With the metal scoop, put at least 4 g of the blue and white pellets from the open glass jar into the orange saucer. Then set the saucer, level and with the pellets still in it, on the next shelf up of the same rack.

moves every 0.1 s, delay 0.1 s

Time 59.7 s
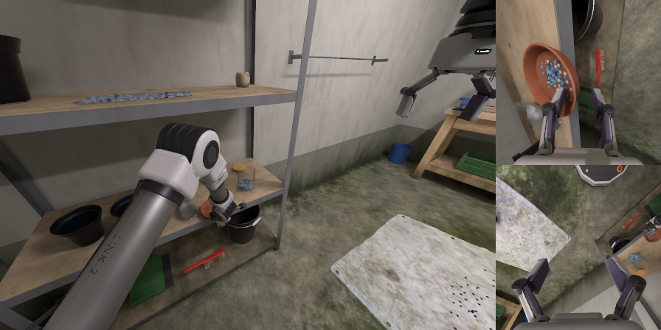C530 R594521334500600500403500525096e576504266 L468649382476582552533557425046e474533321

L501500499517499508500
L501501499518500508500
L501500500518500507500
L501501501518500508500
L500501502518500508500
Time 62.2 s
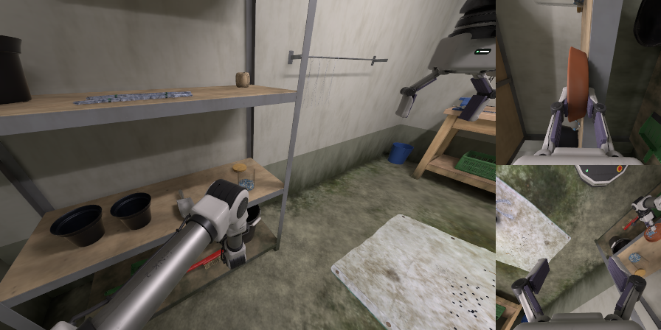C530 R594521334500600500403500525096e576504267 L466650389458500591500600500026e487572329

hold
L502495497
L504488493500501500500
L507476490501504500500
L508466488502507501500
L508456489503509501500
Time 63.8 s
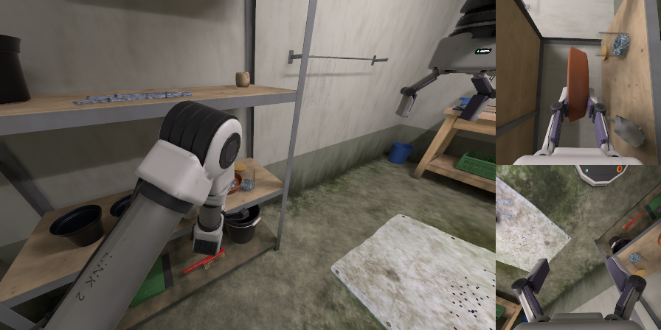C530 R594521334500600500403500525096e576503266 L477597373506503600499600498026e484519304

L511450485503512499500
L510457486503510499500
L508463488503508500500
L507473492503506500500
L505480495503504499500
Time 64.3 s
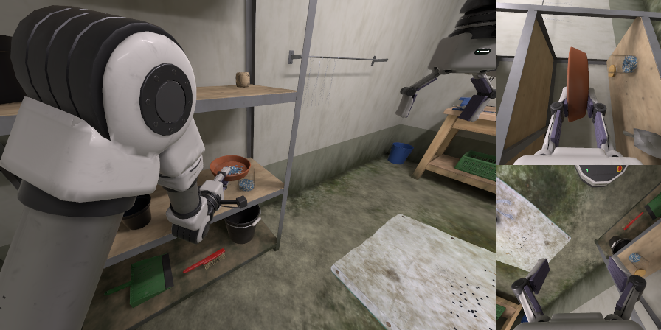C530 R594521334500600500403500525096e576504267 L482576366525502597499600498026e474501286

L502488497502502499500
hold
hold
hold
hold
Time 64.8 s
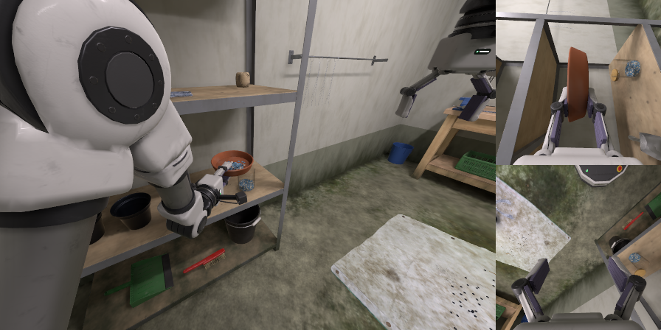C530 R594521334500600500403500525096e576504266 L484572365529502596499600498026e472498281

hold
R499496498e501500503 L500494498
R499492498e501495503 L500490498e501495504
R500486498e501489503 L500484499e501489505
R500482498e501484503 L500480499503500499500e500484506
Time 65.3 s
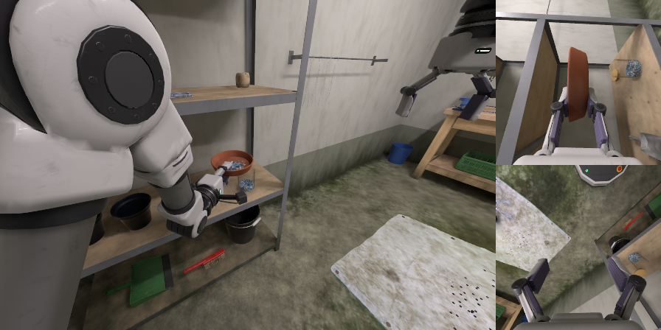C530 R594521334500600500403500525096e576504266 L484571365529502596499600499026e472498281

R500477498e501483505 L500475499e500480503
R499473498e502485509 L500471499e498477498
R499473498e502486510 L500471499e498476497
R499477498e501483506 L500475498e499479502
R500479498e501481503 L499478498e500480505
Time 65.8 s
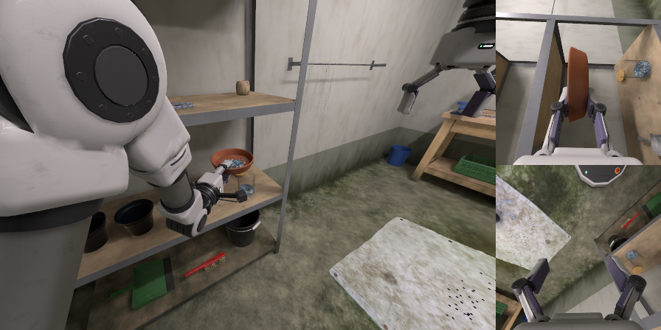C530 R594519334500600500403500525096e577505268 L484570365529501596500600499026e471498280

R500479498e501481503 L500477499e500480504
R500478498e501481503 L500477499e500480503
R499478498e501482504 L500476499e500480502
R499478498e501482504 L500477499e500480503
R499479498e501481504 L500477499e500480503
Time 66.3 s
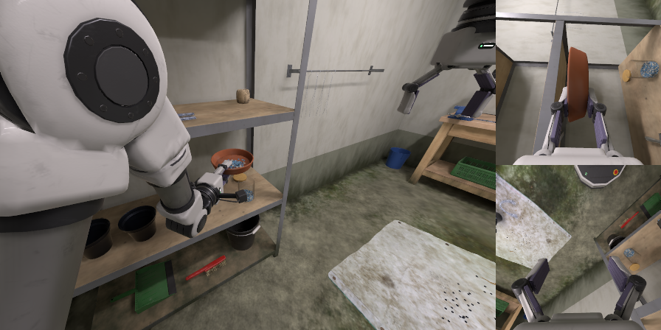C530 R594519334500600500403500525096e577505268 L484570365529501596500600499026e471498280

R499480498e501481503 L500478498e500480504
R500478498e501482504 L499476498e499479503
R500478498e501481504 L499476499e499480503
R500477498e501481504 L500475499e500479503
R499478498e501480504 L500476499e500479503
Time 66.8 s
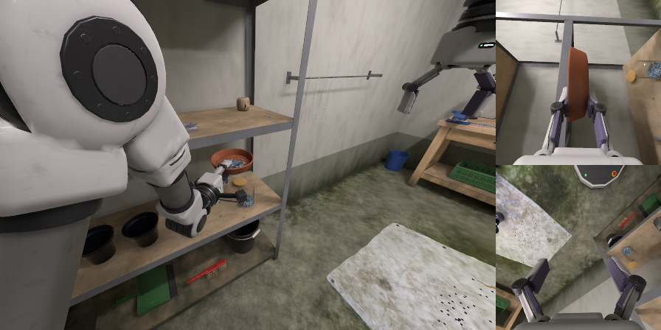C530 R594519334500600500403500525096e577505268 L484570365529501596500600500026e471498280

R499478498e501481504 L500476498e500479503
R499479498e501480503 L500477498e500480504
R499478498e501481503 L500476499e500479503
R499478497e501481503 L500477499e500480504
R500478498e501482504 L499477499e499480503
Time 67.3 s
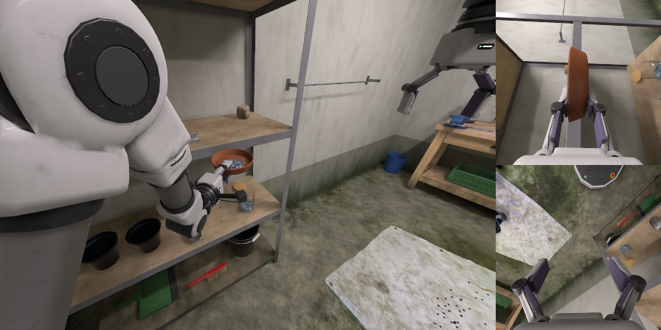C530 R594519334500600500403500525096e577505268 L484570365529501596500600499026e471498280

R500479498e501482504 L499477498e500480503
R500480498e501480502 L500477498e500480505
R499484497e499476498 L500482498e502483509
R499489497e499483498 L500488499e502488509
R499495498e500494502 L500494499e501496507
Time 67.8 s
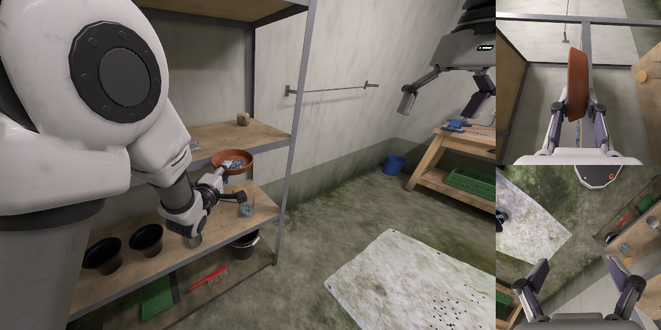C530 R594520334500600500403500525096e576504267 L484571365529500596500600500026e472498281

hold
hold
hold
hold
hold
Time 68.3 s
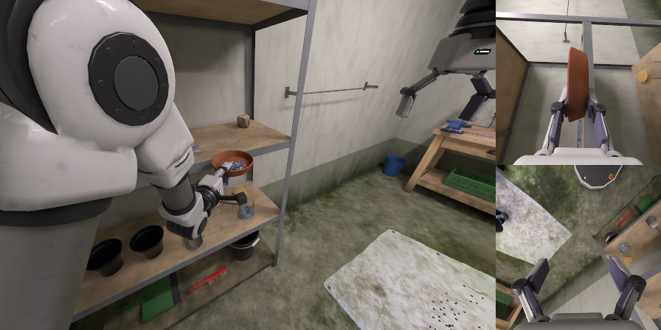C530 R594521334500600500403500525096e576503266 L484572365529501596500600500026e472499281

L498493505502498499500
L495489512502495499500
L493486521502492500500
L490485528502489500500
L488488535502487499500
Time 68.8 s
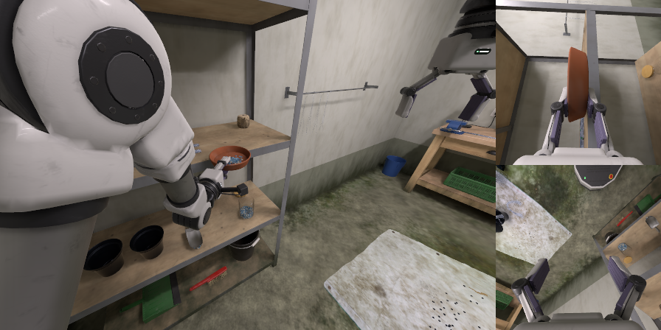C530 R594521334500600500403500525096e576504266 L482568371521500598499600500026e472498281

L486494537502487499500
L488502533502489499500
L490507526502491500500
L493508517502494500500
L495507510502496500500
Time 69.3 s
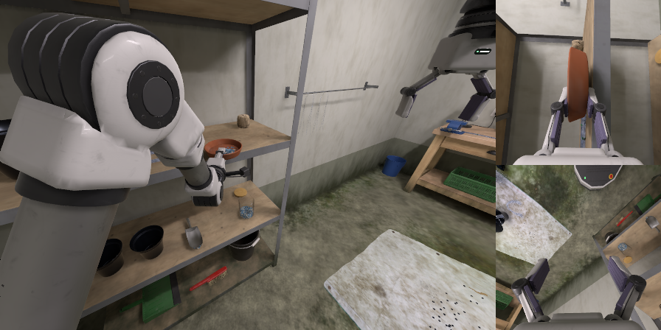C530 R594521334500600500403500525096e576503266 L476569388501500600500600500026e471502289

L496506506
L496507505500499500520
L497504503500500500500
hold
hold
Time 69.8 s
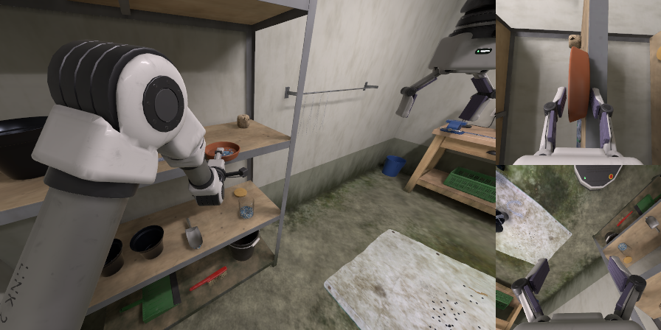C530 R594521334500600500403500525096e576503266 L474573392499500600500600500046e469506296

hold
hold
hold
hold
L500499493
L500499486
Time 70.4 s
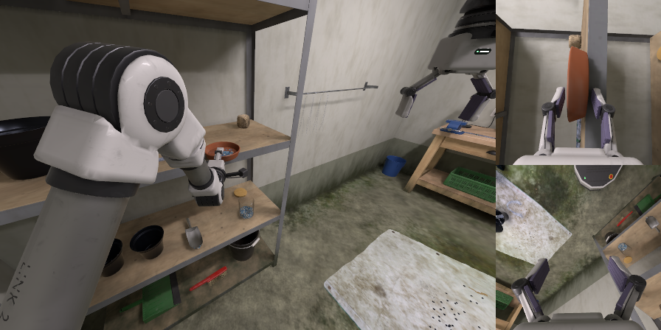C530 R594521334500600500403500525096e576504266 L474573392499500600500600500046e469506296

L500497480499500500500
L500496478
L500492481499500500500
L499489485499500500500
L499485492498500500500
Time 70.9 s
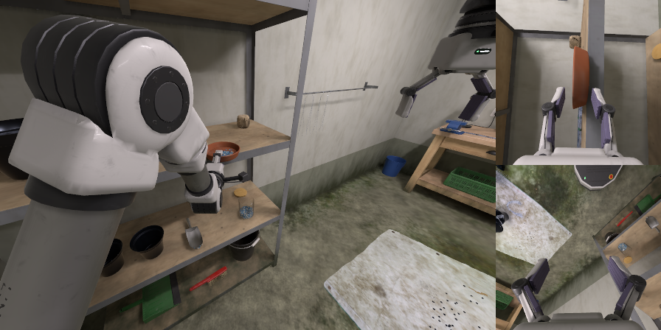C530 R594521334500600500403500525096e576504266 L474571383499501600500600499046e473503289

L499484498497500500500
L500486507
L499492514498500500500
L499497521
L499499524
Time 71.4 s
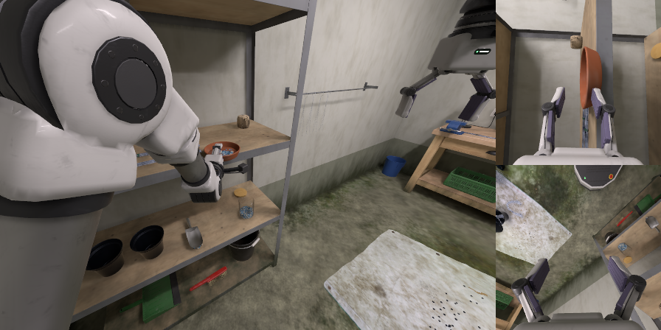C530 R594521334500600500403500525096e576504267 L474566386499505600500600495047e470499284

L499499526
L499499526
L499499525
L499499522
L500499518
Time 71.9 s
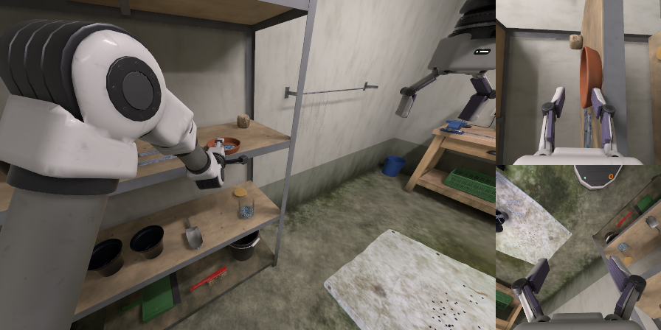C530 R594521334500600500403500525096e576504266 L474566399499505600500600495046e464502293

L500499514
L499499507
hold
hold
L500497490
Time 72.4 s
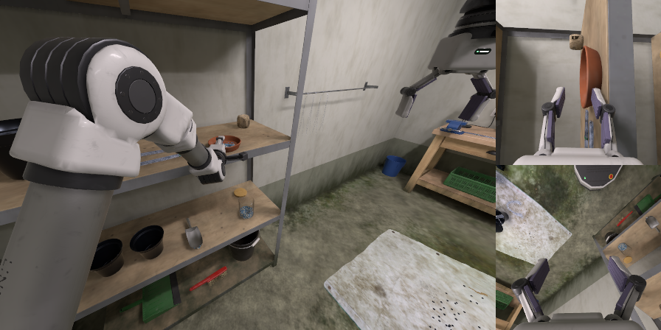C530 R594521334500600500403500525096e576504266 L474566404499505600500600495046e462504297

L500496480
L500495469499500500500
L500494464
L500495468
L500497476
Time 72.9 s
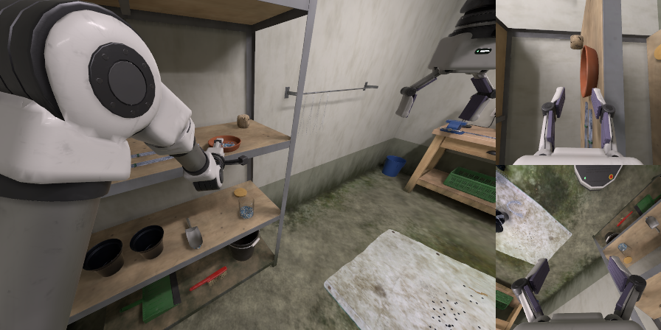C530 R594521334500600500403500525096e576504266 L474564392499506600500600494046e465500289

L500499488499500500500
hold
hold
hold
L499499498
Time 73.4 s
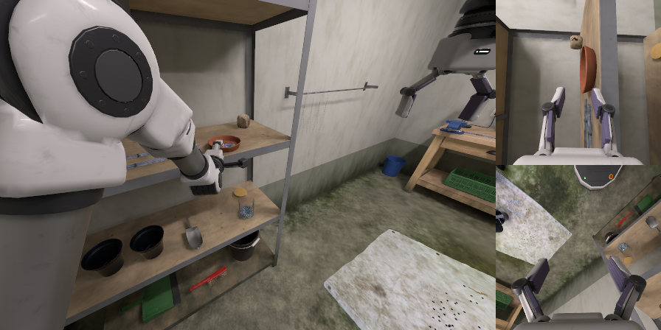C530 R594521334500600500403500525096e576504266 L474564388499507600500600493046e468498284

hold
hold
hold
hold
hold
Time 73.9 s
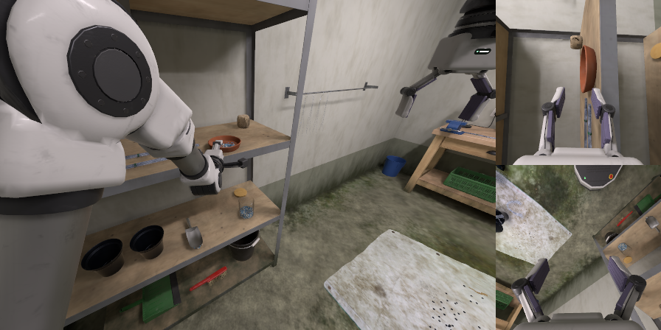C530 R594521334500600500403500525096e576504266 L474563388499507600500600493046e468498284

hold
hold
hold
hold
hold
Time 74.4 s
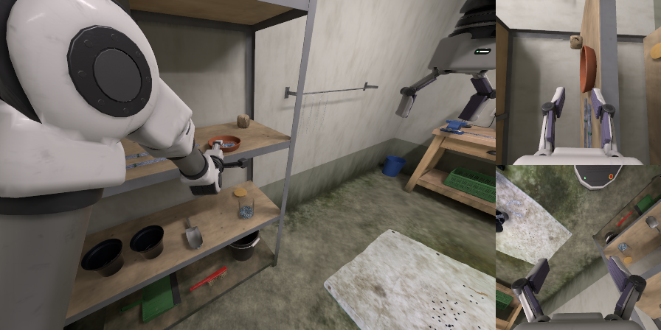C530 R594521334500600500403500525096e576504266 L474563388499507600500600493046e468498284

done
